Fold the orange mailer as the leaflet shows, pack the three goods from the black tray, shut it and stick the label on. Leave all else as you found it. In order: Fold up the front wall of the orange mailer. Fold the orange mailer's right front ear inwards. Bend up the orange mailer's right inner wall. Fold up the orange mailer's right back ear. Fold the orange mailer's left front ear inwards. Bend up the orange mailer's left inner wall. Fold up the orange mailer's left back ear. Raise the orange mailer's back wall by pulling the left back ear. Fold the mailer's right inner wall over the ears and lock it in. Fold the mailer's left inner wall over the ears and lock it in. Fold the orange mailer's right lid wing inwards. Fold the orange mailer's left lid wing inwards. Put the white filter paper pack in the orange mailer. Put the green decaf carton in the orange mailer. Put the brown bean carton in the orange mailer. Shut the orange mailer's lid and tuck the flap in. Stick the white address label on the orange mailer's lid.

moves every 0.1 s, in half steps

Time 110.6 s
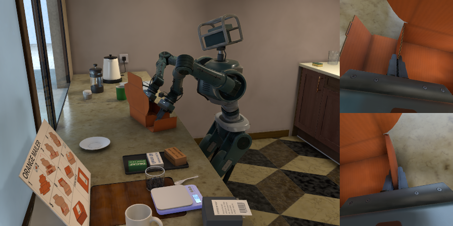C521 R450674716447579470451500587010e488608802 L479675665446578469451500587002e516584625

hold
hold
hold
hold
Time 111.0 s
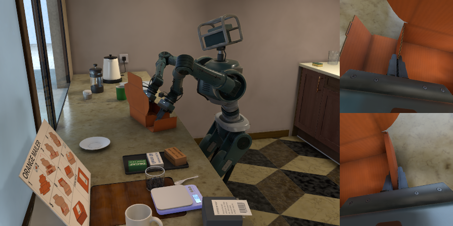C521 R450675716448581471451500587010e488608802 L479675665446578469451500587002e516584625

R491546495506500504512 L498520496505500488528
R490544494512498507500 L497510495507500488540
R490546494510500506500 L505486496514500478540
R489546492505502506500 L512448501520500472540
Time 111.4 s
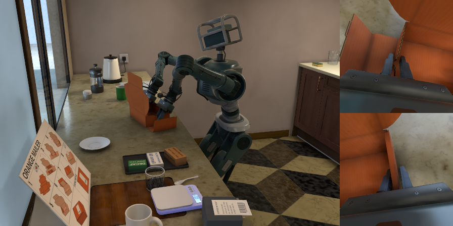C521 R450676716448581474449495586022e487607800 L479676665450581470450501587018e518583622

R489546492 L515438504524502473540
R488544490498504505487 L513444498527502473540
R488538490491504500500 L511454490527502473540
R489532492486504498500 L510460484526502476540
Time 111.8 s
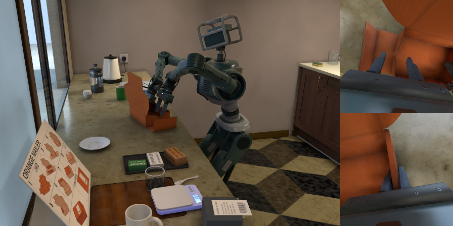C521 R451676716449582474449495586017e487607801 L483662665466593487451494587054e529580608

R486532494487504502500 L512468474527502478540
L514474464528504480540
L517490461532506482533
R487532495496502506497 L516510464530506483500
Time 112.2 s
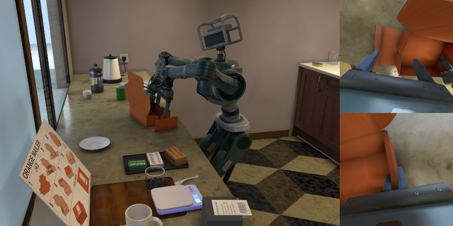C521 R451676716452582470449501586010e488608802 L487655659481598510451482586095e541586594

L508546476519504484500e518540469
L498578492506502486500e483530497
L489598510493502486500e446522526
L485600519483500488500e426518545
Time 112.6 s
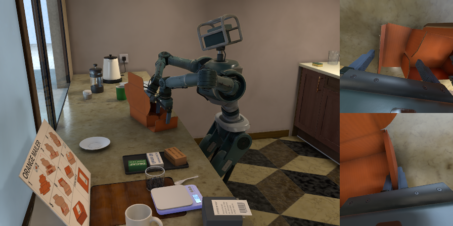C521 R451676716451582471449500586009e488608802 L488668657492598517451481585110e539593592

L486582516485500492500e438516541
L489558510491500495500e463514525
Re496518497 L492530502e483508511
Le496502502
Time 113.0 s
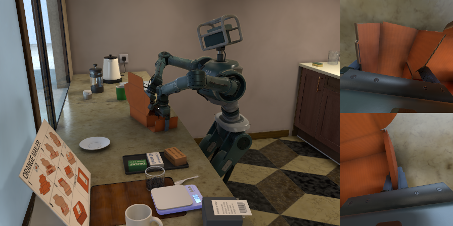C521 R451676716451582471449501586009e488607801 L487680659496600509451490586110e529596598

hold
L496510500
hold
L496510511504498500500
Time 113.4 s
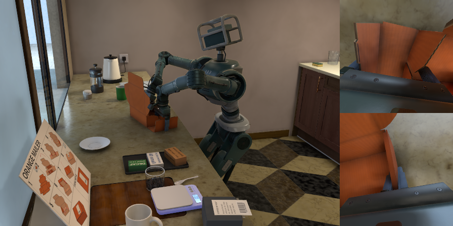C521 R451676716451582471449501586009e488607801 L487680659496600508451491587110e529595599

L494508521504496500500
L494508525
L493504521508498503500
L494488514517498507500
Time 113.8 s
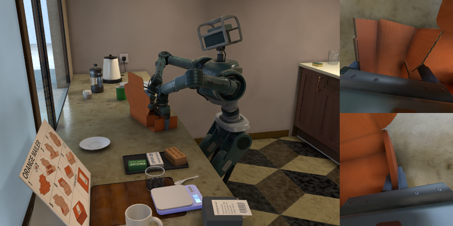C521 R451676716451582471449500586009e488607801 L487680661496600507449492586110e527595601

L494470514527498514500
L491450518534500519500
L486440522538500519500
L481444534538500519500e545510465
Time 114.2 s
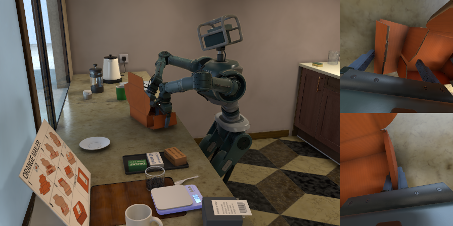C521 R451676716451582471449500586009e488607801 L487672661486596524451472583110e537597592

L474454544536500520500e532510475
L472464552534500519500
L469474555536502518500
L474474537536502518500
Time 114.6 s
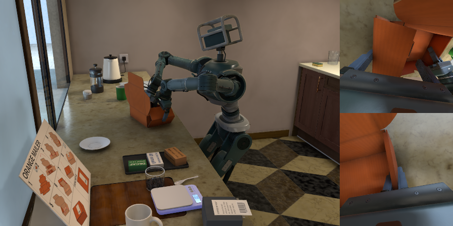C521 R451676716452582470449501586009e488607801 L483663669476587542456451575110e541598589

L480468523536500520500
L482470522535500521500
L481478520529498519486
L488492508519496517500
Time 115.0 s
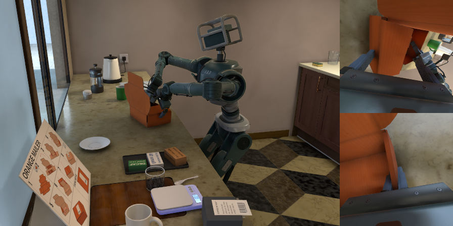C521 R451676716452582470449501586009e488607802 L480657674464571560464429561108e546604584

L497502493511492513475
L500508487504488513500
L499510489500486513479e519492493
R487532495 L497514490496486511500
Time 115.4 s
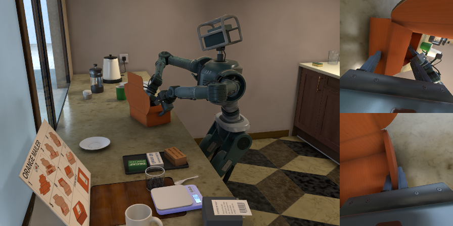C521 R451676716452582470449502586009e488607802 L480658672454565561467424556079e552605582

L496512491495486509485
L494514492490486507500
L493512495490486507500
L491510495493490503500
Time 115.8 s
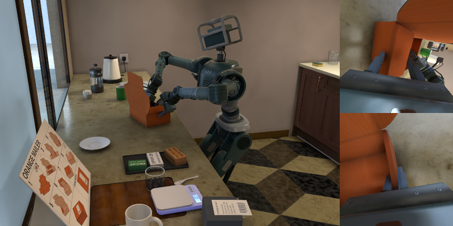C521 R451676716452582470449501586009e488607802 L481660670444564552467425557060e552607581

L492506497
hold
hold
L489508496485496496497
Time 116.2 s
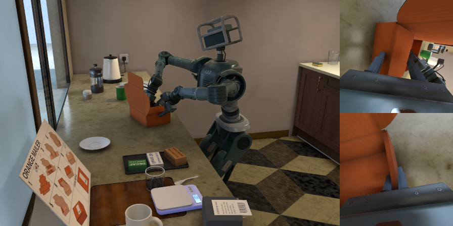C521 R451676716451582471449500586009e488607801 L481660670442565548465426558059e551607581

L489514496470492492493e456466524
L488516499470492492500e450464531
L488514499475492494500
L489516496479494493500
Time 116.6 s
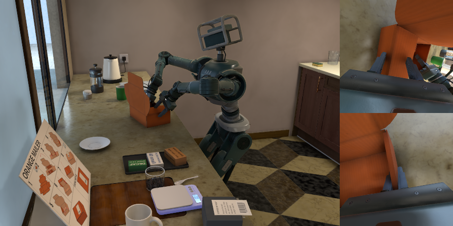C521 R451676716451582471449500586009e488607801 L480662670443576531459441570053e543601587

R488532497 L490516498479496493500
L492514497479496493500
L492514497481496494497
L492512497481498494500
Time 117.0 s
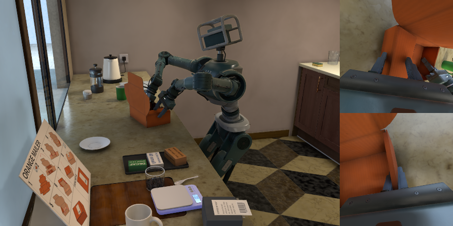C521 R451676716451582471449500586009e488607801 L480664670446582518454454576050e536597593

L492512497479498493497
L492514497474496493500
L492518497468496493497
L494520496463496493500e452470566
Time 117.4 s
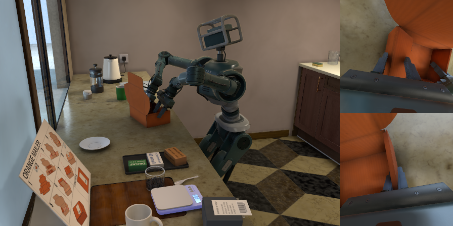C521 R451676716451582471449500586009e488607801 L479667669450587499451473583044e528592601

L493522495463496493495e454472569
L493522495463498493500
L492526493464498495488
L495524489471498501500
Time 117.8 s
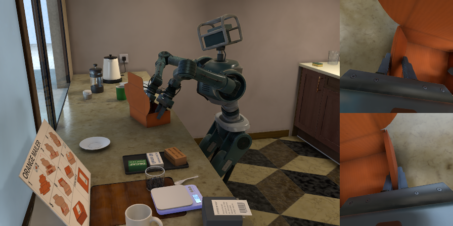C521 R451676716451582471449500586009e488607801 L480670668453585474449497586028e519588616

L497526488483500506486
L497530484492500506500
L498536481498500501490
L498544481
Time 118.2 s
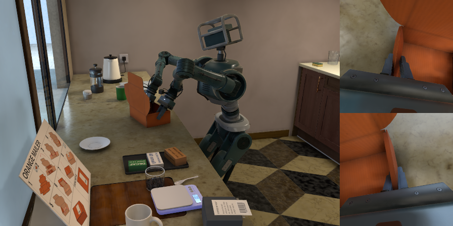C521 R451676716451582471449501586009e488607801 L480671667448580470449500586018e517587620

L496550482
L493550486
R488532497495502504511 L495538489502498495496
L496524491
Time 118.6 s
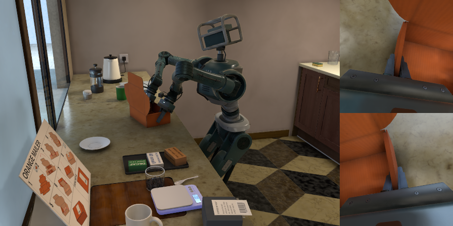C521 R451676716451582471449501586009e488607801 L480675665449581470449500586011e515590620

R488526499495502504517 L497528493
R499500503496500497500 L497536493
R511466508497498488500 L497544493
R520428513490498480500 L497550493
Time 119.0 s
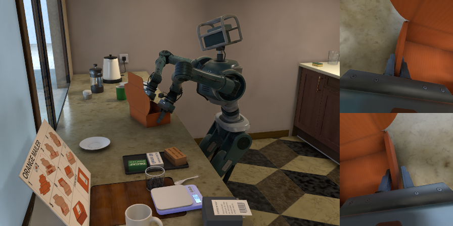C521 R452673716456585470449504586026e489605803 L480676665450581469448500585010e515591620

R524414513486498476500e537466544 L495552494501502497497
R513444509489498483500e526480532
R501482502e510494511 L494542492497502504503
Re502500504
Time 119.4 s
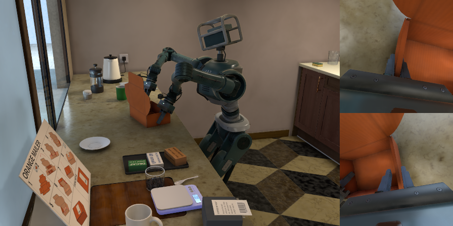C521 R456661719466587464449515585026e494601809 L480677666452583471448500586013e515591619

hold
L493540490495500504496
L493538490
hold
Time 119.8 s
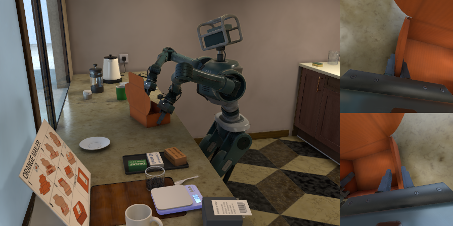C521 R456661719466587464449515585026e494601809 L481678666454584471448500585010e515592618

hold
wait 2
R494504501
R492506502
hold
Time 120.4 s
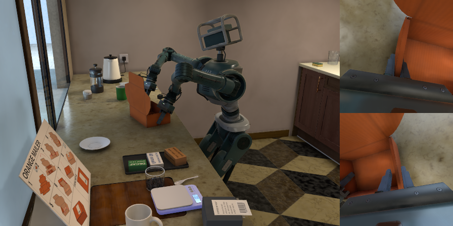C521 R456661719466587464449515585026e494601809 L481678666454584471448501585010e515592619

R496504500
hold
R496502500500498500488 L491538491495502507513
R487496511496488500500 L489536492488502503500
R478488524490476503500 L489536492481502498500
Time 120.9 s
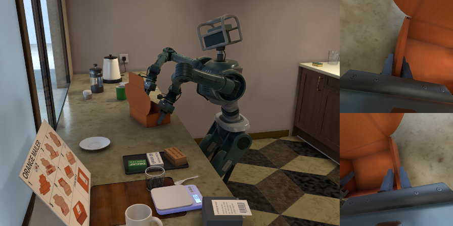C521 R455661720467586462446516583014e495602811 L481678666454584471449502586023e515592619

R468486535487468506500 L488538493480500501500
R459486540486466507500 L486540494
R452492534487466506500
R446496531487466506500 L488540495492496506486
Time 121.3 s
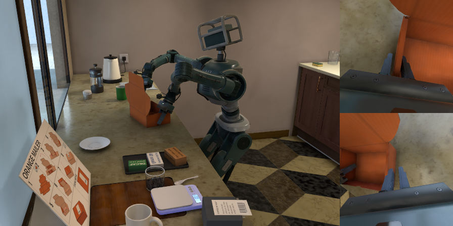C521 R450657726472581448430519568014e502607820 L481678665456584468451507587023e515591621

R443498519487466506500 L488536495498496510500
R513508489505512497500 L493504499499500498500
L495504498495500498510
hold
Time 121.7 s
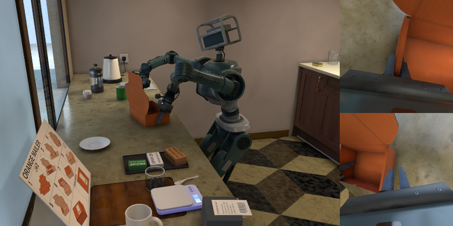C521 R447658728476580445425521563014e502608820 L480677666457586472452504587011e515591619

L502506499
hold
hold
hold
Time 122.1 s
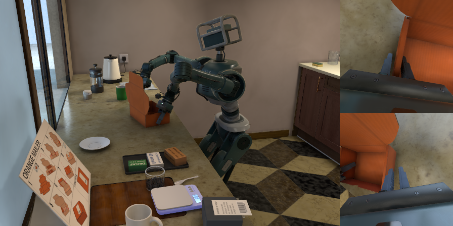C521 R448657727474580447427520565014e502608820 L480678665456585469451507587023e515591620

R496500502498498501500 L503510501499500503477
R479494517495486503500 L497518499501500511500
R461488530489474505500 L494526501502502517500
R448490525486466507500 L497528499500502513500
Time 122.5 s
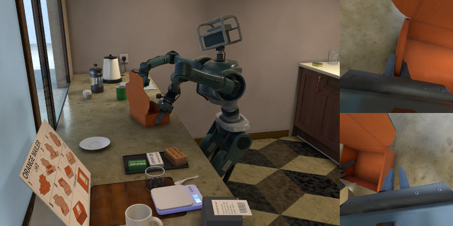C521 R444656731478578441421521557014e503610821 L479677666452583471451502587009e515591619

R442494508486464507500 L498532496
R436498491486464507500
R436496482486466509500
R435492472486466509500
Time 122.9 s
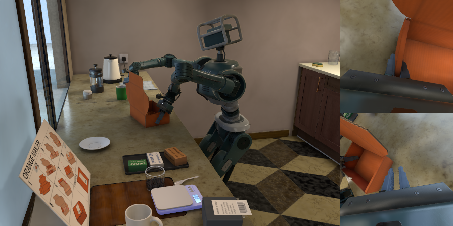C521 R432654730491570429408521533014e496615814 L479677666452584473452501588009e516591618

R438488464486464509500e445516424
R458486458486464509500e453508425
R482484458486466509500
R504482454486468509500
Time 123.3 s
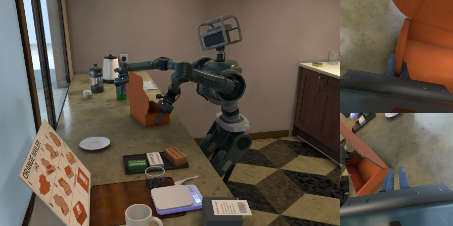C521 R423651722506562422402517506014e486618800 L479677666452584473452501588009e516591618

R521482452486466509514
R539490479486466509500
R548498508486466507525
R555502502486464507500 L498530496
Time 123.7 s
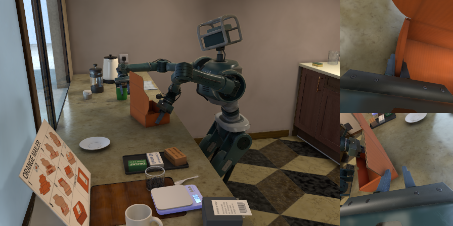C521 R429648717520556420402511483031e484621796 L479677666452584473452500588009e516591618

R554502483486464507515
R547500459487464506500
R536500447489468505492
R527498442492480502500
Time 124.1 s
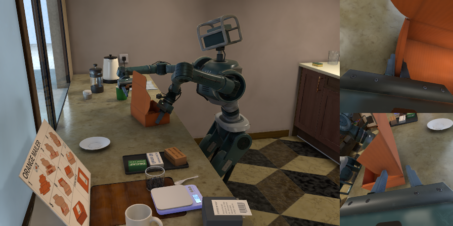C521 R440648711539549422410501455045e483624792 L479677666451583474453500588009e516591618

R519502444496492500482 L499530494491496509500
R507504450
R503504456502500499480
R498502468
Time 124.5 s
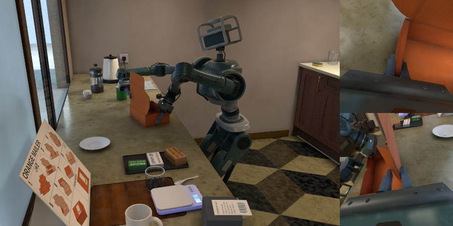C521 R443648702542548423412500452018e481625786 L479677666452584472451501587009e516591618

R497504479500500500488
R496504487 L498530496
R497504488
hold
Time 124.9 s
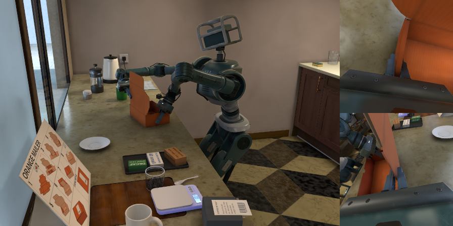C521 R442648700542548423413500451008e480625783 L479677666452584472451501587009e516591618

hold
hold
hold
hold
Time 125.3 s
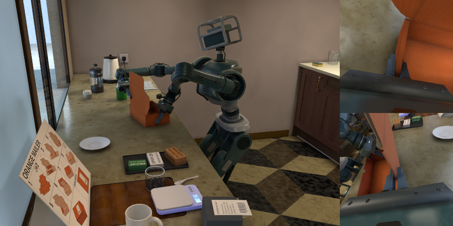C521 R442648699543548424413500451007e480625783 L479677666452584473451501587009e516591618

L498530496492502511511
hold
hold
hold
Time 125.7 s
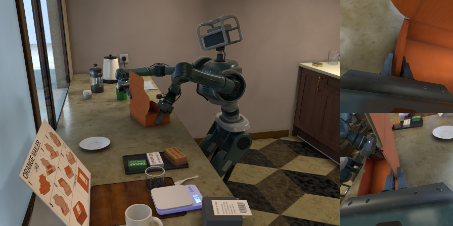C521 R442648699543548424413500451007e480625783 L479677666452583473452500587020e516591618

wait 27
L500530496492498506500
hold
hold
hold
hold
hold
hold
hold
hold
hold
hold
hold
hold
hold
hold
hold
hold
hold
hold
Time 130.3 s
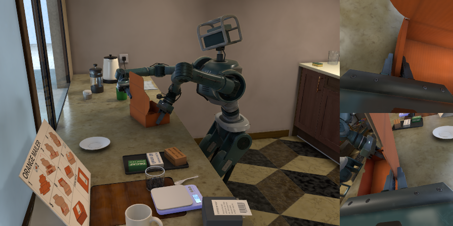C521 R442648699543548424413500451007e480625783 L479677666451583473452501588020e516591618

L504512498497498504506
L512482503504498500500
R500504496502504499511 L521444507513498500500
R505502502 L528414513523500502500
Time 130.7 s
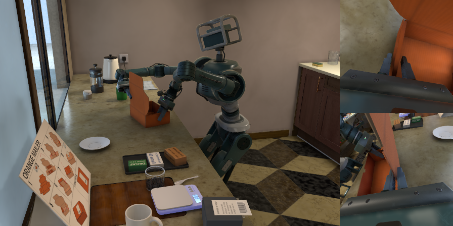C521 R442648699543548424413500451007e480625783 L481673667454586477451497587026e519589615

R506502517501502502525 L528418502529496499488
R506500530 L523442482529486495500
R499502543500502500521 L516466468529480490500
R484502554 L509480464528478489500
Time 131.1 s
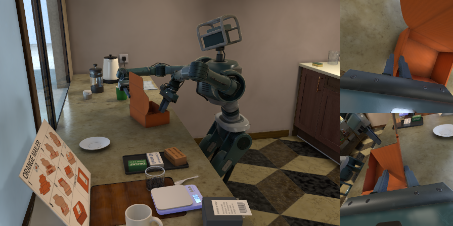C521 R443648704542548423413500452041e482626788 L486659664458590492444481580014e532586601

R477502558504504505487 L504488462528476489500e553520443
R478504551513510514500 L498494459531478490500e555524449
R485504543520516519500 L494496456531478490500
R492504533523520520500 L492496457529478490500
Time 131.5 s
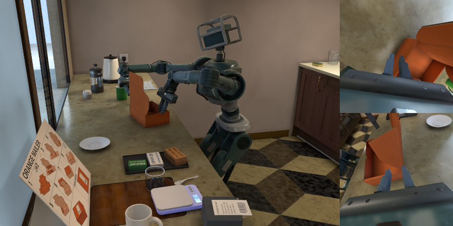C521 R439648716530560426409496459028e484623796 L486657655466594508428469562014e544591590

R501508529523520520500 L487496460528478489500
R510508524523518520500e527472551 L482498462528478489500
R521508525523518520500e532470551 L476498465528478489500
R532508525521518521500e534474552 L473498467529478490500
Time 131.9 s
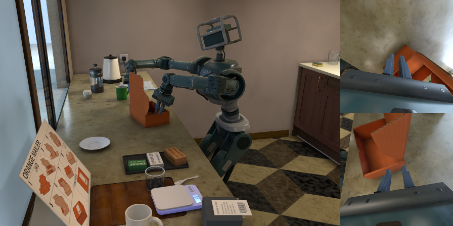C521 R441649721513573433405489470028e490617806 L483656648471593520418465545014e551597583

R536510525521518521500e539478552 L467496469529478490500
R538508524521518521500 L464494475528476489500
R537510517521518521500 L460494482530476488500
R538512510520520519500 L455492486531478490500
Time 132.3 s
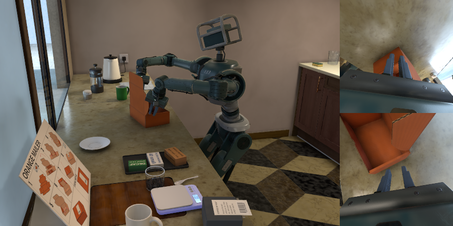C521 R450652726489584446405476482028e497613816 L474655642474589537408465519014e552602582

R538514501520520519500 L458490487529478490500
R537516493521518521500 L466488490529478490500
R531518487521518521500 L475488499529478490500
R528520480521520521500 L478488510529478490500
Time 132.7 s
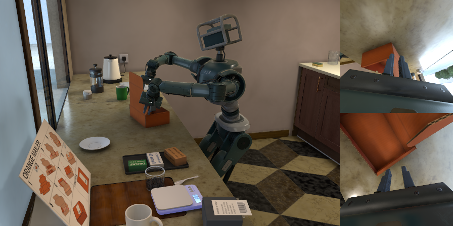C521 R457655724470588462407464491028e498609816 L467652641473581551405470497014e551605582

R520514481508538507500 L481488525528478489500
R508508489484568486500e487492482 L482488536528478489500
R501502497465590470500 L483490533522482491500
R500500500460598464500 L491494518
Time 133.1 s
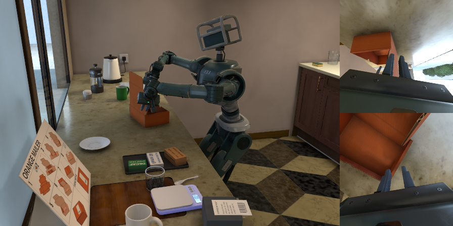C521 R459656722463587469412477541028e495608812 L463650647470574561405479479014e548607583

R501500502458598465500 L498500505
R500502500458598465500e501504502
R490524494470578479500
R472562483488540503500
